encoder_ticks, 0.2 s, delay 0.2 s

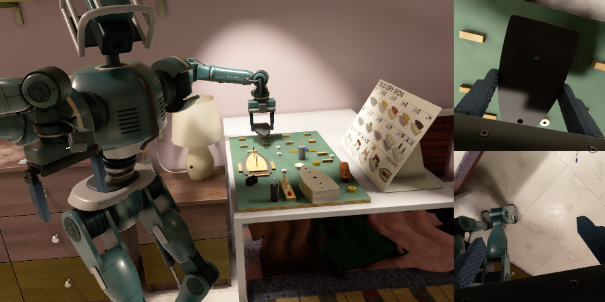R joints 10 106 10 124 -65 97 -145, 307 -369 275, 0 0 -100, 0 -100 0, 110. L joints 95 127 -102 103 -95 83 103, 146 623 78, 0 0 -100, 81 59 0, 71. Torso joints 390. Base. Camera 901 -714 603, -53 76 -38, 83 56 -6
2159,3257,2164,3454,1305,3154,400,110,3124,3492,888,3225,970,2988,3223,71,390,0,0,2048

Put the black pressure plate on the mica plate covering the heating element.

2160,3258,2166,3451,1307,3156,399,110,3110,3480,929,3411,969,3027,3226,62,388,0,0,2048
